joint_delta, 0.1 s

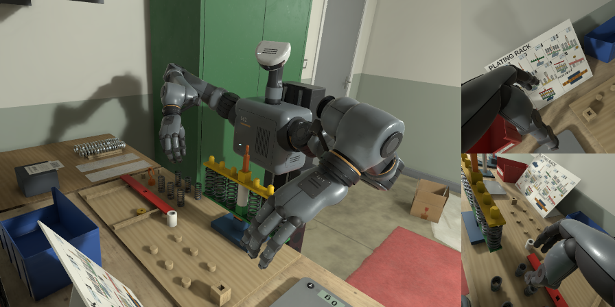R joints 99 84 -78 139 99 -44 43, 440 -24 1090, -15 21 -97, 74 67 3, 49, tips 17 14 123, 27 80 125, 6 80 125, -13 40 66. L joints 36 88 -1 79 98 -85 6, 560 531 1173, 0 -26 -97, -100 1 0, 96, tips 17 13 122, 29 -106 123, 6 -107 125, -18 -107 121. Torso joints 617. Camera 898 807 1486, -59 -72 -38, -79 61 6

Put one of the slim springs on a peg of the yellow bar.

R440534496479566515308499t500500500i500500500m500500500r500501499
